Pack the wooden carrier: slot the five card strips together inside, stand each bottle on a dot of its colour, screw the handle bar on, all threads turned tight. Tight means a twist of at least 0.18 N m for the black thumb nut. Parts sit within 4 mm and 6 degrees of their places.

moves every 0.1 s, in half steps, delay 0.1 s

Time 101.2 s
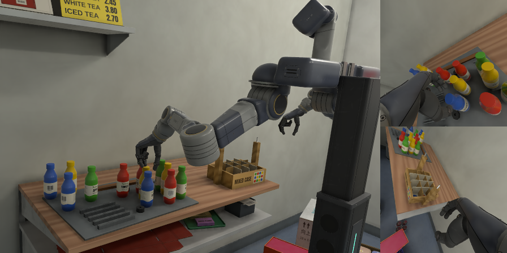C511 R643577676500600500401500517038t515521624i524573625m507573625r491540566l479539560e698558612 L470597547500600501583500444041t515481624i524425625m507426625r490460566l479461560e514550456

hold
hold
hold
L502500499500498500500
L501500502
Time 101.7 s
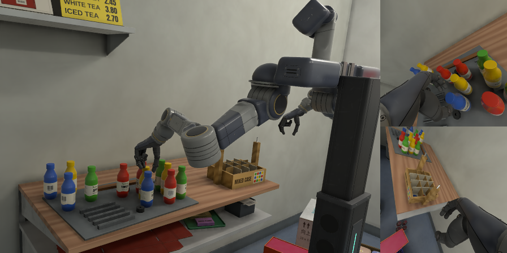C511 R643577676500600500401500517038t515521624i524573625m507573625r491540566l479539560e698558612 L470597547500600500583500445041t515481624i524425625m507426625r490460566l479461560e514550456

L501500502500500500500
hold
hold
L502512496t500495500i500505500m500504500
L504524495
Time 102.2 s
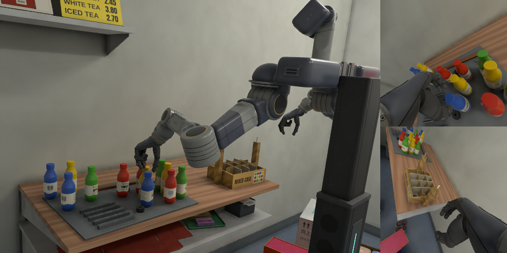C511 R643577676500600500401500517038t515521624i524573625m507573625r491540566l479539560e698558612 L470598548500600500583500445039t515480624i524426625m507427625r490460566l479461560e514550457

L502530496t500495500i500505500m500504500
L502528499t500496500i500505500m500504500
L502520499t500496500i500505500m500504500
Lt500496500i500505500m500504500
L501500497t500496500i499499500m500504500
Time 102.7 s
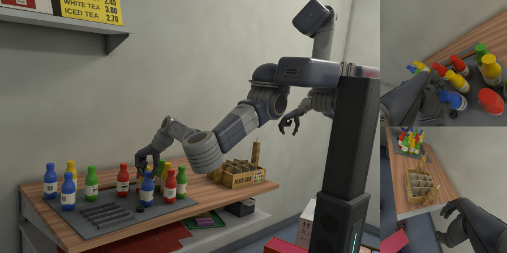C511 R643577676500600500401500517038t515521624i524573625m507573625r491540566l479539560e698558612 L470604548500600500583500445026t515474624i524433626m507433625r490460566l479461560e516554457

Lt500501500m500505500
Lt500495499i499504499m499501499
Lt501490497i500507498m499503498r500500497l501500497
Lt500492498i500505499m500501499
Lt501492498m500503499r500500497
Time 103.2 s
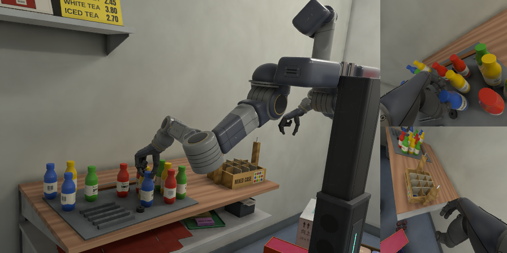C511 R643577676500600500401500517038t515521624i524573625m507573625r491540566l479539560e698558612 L470604547500600500583500445024t515473624i524434625m506434625r490460564l479461557e516554457

L502496499t501490498i499506499m500504499r500500497l501500497
L502478499r500500497
L502454499r500500497l500500498e486472497
L502426499t501489497i499507498r500500497l500500498e479456497
L506402501500502500500t501490497l500499498e476448499
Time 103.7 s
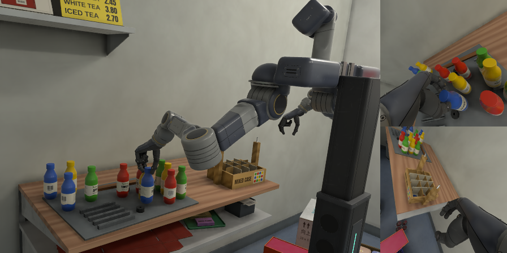C511 R643577676500600500401500517038t515521624i524573625m507573625r491540566l479539560e698557612 L470595547500600500583500445023t515472624i524434625m506434625r490460559l479461554e514549456

L512394507500506500500t501488497m500505498r500499498l500499498e473446503
L522396515500508500500t501487497i499507498e471444510
L536402526500512500500t501486496i499508498m500506498l500499499e469448518
L549412537500518500500r499499499e467450526
L562428547500522500500l500499499e465458535
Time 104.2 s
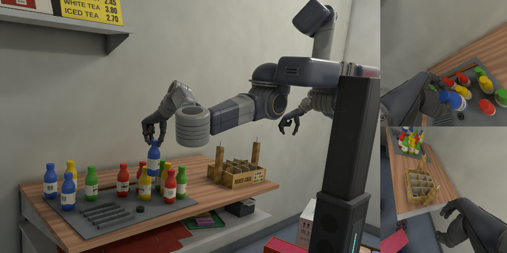C511 R643577676500600500401500517038t515521624i524573625m507573625r491540566l479539560e698557612 L478569553500600500577500437023t515472624i524434625m506435625r490459557l479459552e506534459

L572444555500526500500i498508498r500499499l500499499e465466545
L580462560500530500500e465476549
L582476563500530500500t502487497r500498499e465482556
L583488565502530499500e468486564
L585498564502532499500e471492569
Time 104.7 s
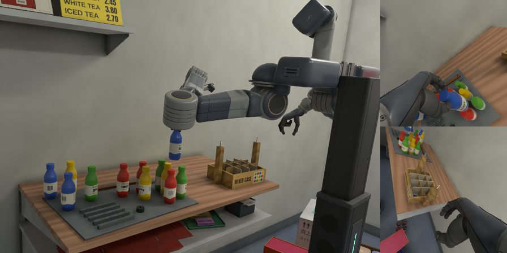C511 R643577676500600500401500517038t515521624i524573625m507573625r491540566l479539560e698557612 L499559570499600500558500418023t515472624i524434625m506435625r490457556l478458551e497527474

L585506564500532500500e472498574
L585510564500530500500e476498583
L583512565502530499500e481500584
L583514565502532499500e487502585
L582514563500532500500e492502589
